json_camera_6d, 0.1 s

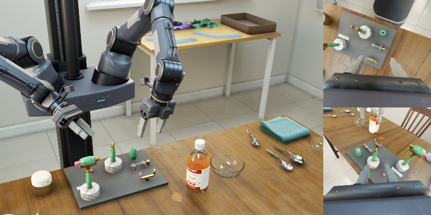R -257 91 1300, 75 65 -11, -28 17 -94, 40. L -39 79 1246, -28 84 47, 73 -13 67, 72. Base. Camera 794, 2 -89 -45
{"right": {"position": [-0.257, 0.091, 1.300], "rotation": [0.597, -0.740, -0.309, -0.281, 0.168, -0.945], "gripper": 0.040}, "left": {"position": [-0.039, 0.079, 1.246], "rotation": [-0.622, -0.528, 0.578, 0.731, -0.128, 0.670], "gripper": 0.072}, "base": [0.000, 0.000, 0.000]}

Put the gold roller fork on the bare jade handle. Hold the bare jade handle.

{"right": {"position": [-0.236, 0.112, 1.306], "rotation": [0.383, -0.797, -0.468, -0.418, 0.302, -0.857], "gripper": 0.040}, "left": {"position": [-0.044, 0.129, 1.222], "rotation": [-0.500, -0.442, 0.745, 0.861, -0.162, 0.482], "gripper": 0.072}, "base": [0.000, 0.000, 0.000]}
